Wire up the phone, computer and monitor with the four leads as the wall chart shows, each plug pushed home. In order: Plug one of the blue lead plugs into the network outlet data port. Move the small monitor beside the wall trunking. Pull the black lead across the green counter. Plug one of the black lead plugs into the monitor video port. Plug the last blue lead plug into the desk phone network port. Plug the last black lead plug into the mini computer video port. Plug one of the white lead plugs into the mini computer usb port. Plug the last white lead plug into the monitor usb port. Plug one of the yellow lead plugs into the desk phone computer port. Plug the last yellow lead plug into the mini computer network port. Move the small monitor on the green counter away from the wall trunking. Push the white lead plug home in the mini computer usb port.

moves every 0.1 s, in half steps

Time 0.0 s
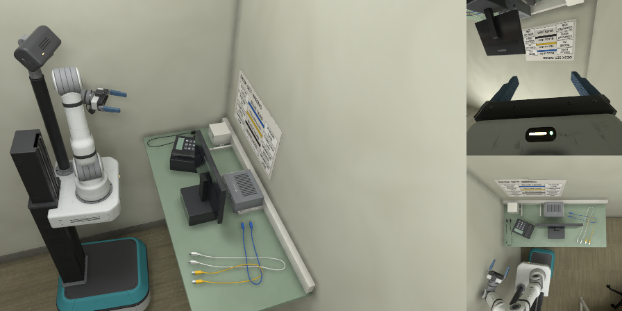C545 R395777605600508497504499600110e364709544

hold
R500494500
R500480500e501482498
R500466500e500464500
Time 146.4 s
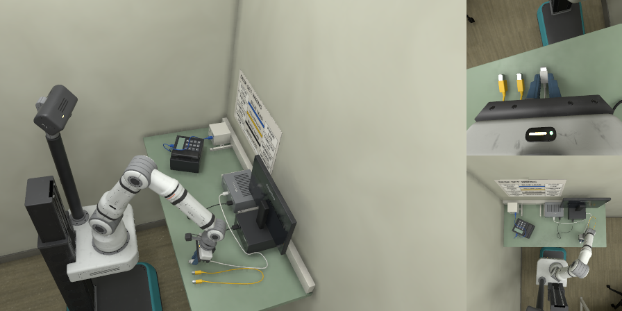C545 R493862454467594493482501598015e440751475

R500458500500474500500
R502464501499466502500
R502470501501462503500
R502470501502462501500
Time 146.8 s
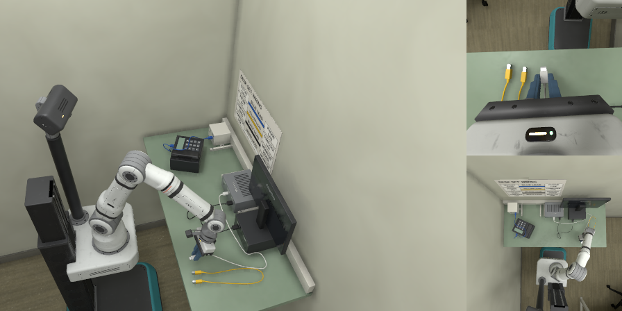C545 R493854454469594485457500590015e435749478

R502470501500462500500
R504470501500462500500
R505470504500462500500
R503470503500462500500
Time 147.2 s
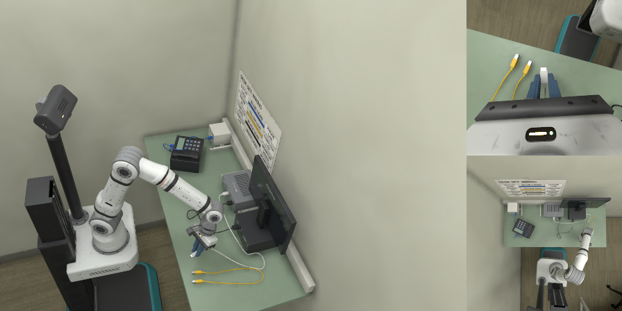C545 R494847454475594476433500574015e430746481

R503472503500462500500
R505472504500462500500
R504470506500464500500
R504470506500464500500
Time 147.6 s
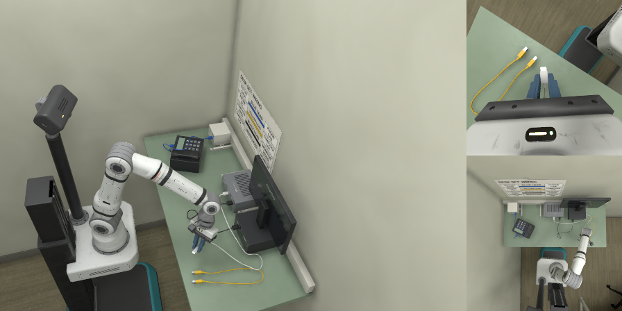C545 R495841456483594470415501552015e423744483

R504472506500462500500
R506472507500462500500
R508470507500462500500
R508472507500462500500
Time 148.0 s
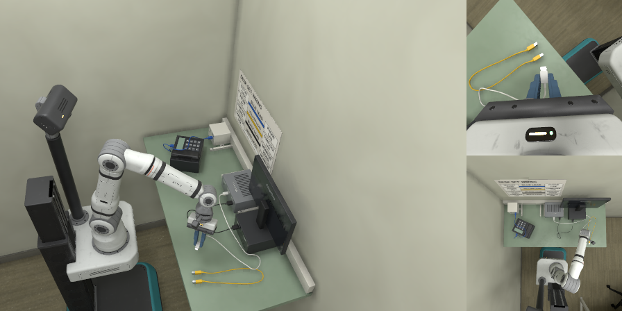C545 R496835457492594466403501525015e417742484

R512474509500462500500
R514476509502462501500
R519478511502462501500
R521484512500462500500
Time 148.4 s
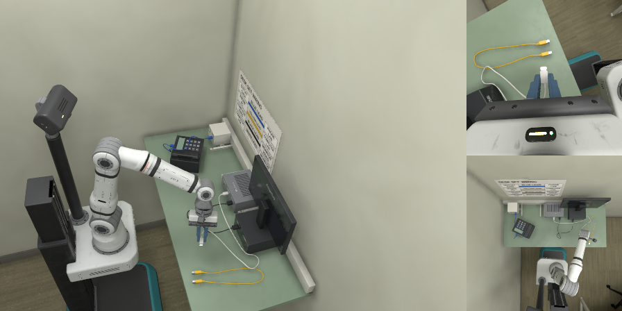C545 R500830459502594466400501496015e412742485

R525492513500462500500
R527498514500466500500
R518502509500480500500
R506502502500492500500
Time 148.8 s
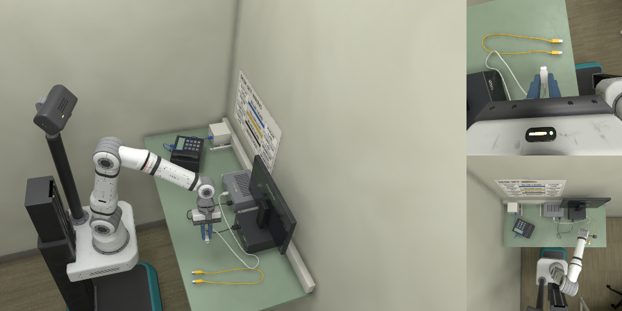C545 R504829462509594467403500476015e412742485

hold
hold
hold
R511504504500484500500
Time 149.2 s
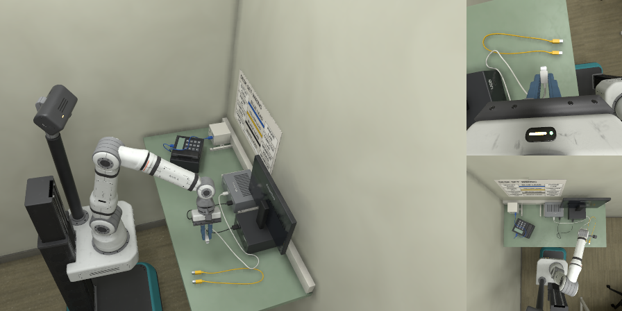C545 R504829462509594467403501474015e412741485

R523510508500468500500
R528516510500462500500
R526518510500462500500
R525518507500462500500
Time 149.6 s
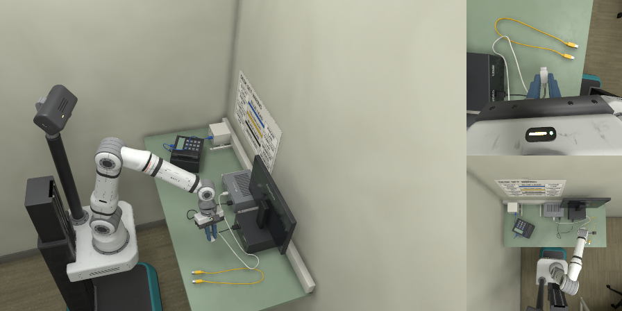C545 R510833464518594470415500448015e413742485

R525518507502462501500
R524518509502462501500
R523520508501462498500
R522520510501462498500
